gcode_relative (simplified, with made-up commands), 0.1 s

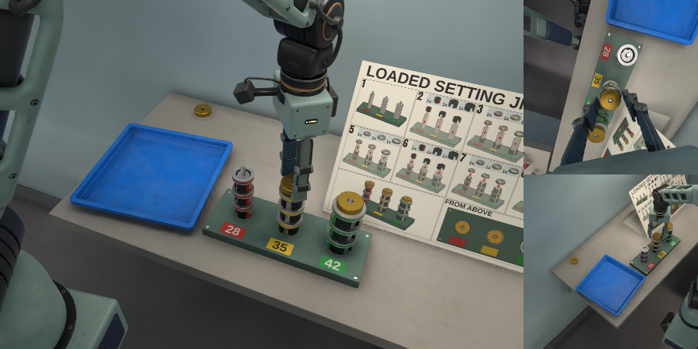R 376 -288 155, 0 -1 -100, 90 44 -1, 52. Base. Camera -133 -333 653, 70 14 -70, 22 -98 2

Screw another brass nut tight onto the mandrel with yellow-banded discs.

G91 G1 X0.0 Y0.3 Z0.3 A0.2 B0.0 C10.9 S12.1
